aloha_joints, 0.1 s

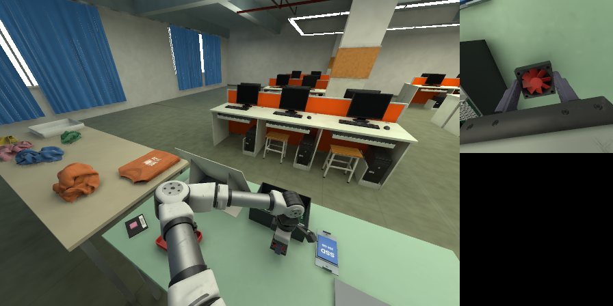R joints -43 92 100 122 94 81 29, 626 -125 61, 0 0 -100, -95 32 0, 59. Torso joints 658. Base. Camera 259 15 674, 85 14 -51, 16 -99 0
[-0.746, 1.603, 1.740, 2.137, 1.638, 1.409, 0.503, 0.54, 0.658, 0.000, 0.000, 0.000]

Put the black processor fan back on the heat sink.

[-0.731, 1.658, 1.647, 2.078, 1.532, 1.461, 0.556, 0.47, 0.657, 0.000, 0.000, 0.000]
